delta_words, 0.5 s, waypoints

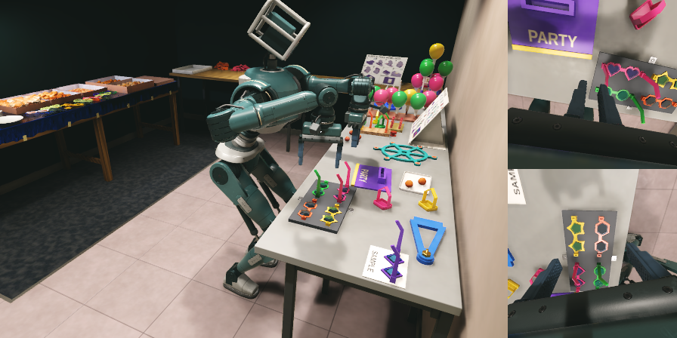R 204 431 977, 0 100 0, -98 0 20, 100. L 382 455 1214, 2 100 -1, -44 0 -90, 19. Base. Camera 1349, 0 42 91, 100 -1 0

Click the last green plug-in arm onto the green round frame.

R up 1 tipaway 0 L right 97 up 21 away 168 tipnear 1 ccw 1 tipright 3
